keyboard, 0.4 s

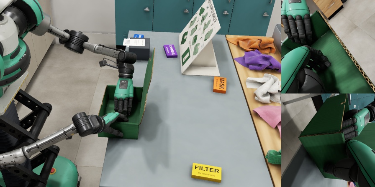R -59 888 925, 61 79 4, 7 -10 99, 6, tips 14 51 123, 21 71 125, 4 73 125, -12 73 122, -27 75 109. L -67 902 1096, 0 100 -1, 12 1 99, 57, tips 14 -9 124, 20 -80 125, 4 -83 125, -12 -83 121, -27 -86 110. Base. Camera 1719, 1 60 80, 100 -2 0

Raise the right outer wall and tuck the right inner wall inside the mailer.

R> f9 x6 thumb 1 2 -1 ring 0 2 0 L> x2
